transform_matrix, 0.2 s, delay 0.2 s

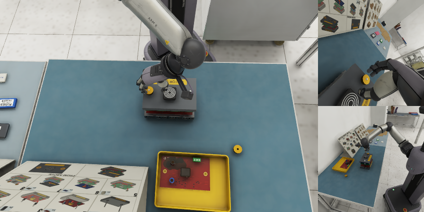R 427 -368 150, 0 0 -100, -53 -85 0, 41, tips 12 13 104, 20 66 105, 5 66 105, -8 34 55. Base. Camera 711 -471 775, -34 13 -93, 47 88 -5
matrix: 0.846 -0.532 -0.001 0.427 -0.532 -0.846 0.002 -0.368 -0.001 -0.001 -1.000 0.150; gripper: 0.041; thumb: 0.012 0.013 0.104; index: 0.020 0.066 0.105; middle: 0.005 0.066 0.105; ring: -0.008 0.034 0.055
base: 0.000 0.000 0.000

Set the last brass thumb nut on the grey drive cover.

matrix: 1.000 -0.025 0.006 0.521 -0.025 -1.000 -0.003 -0.312 0.006 0.002 -1.000 0.152; thumb: 0.012 0.012 0.104; ring: -0.008 0.034 0.054
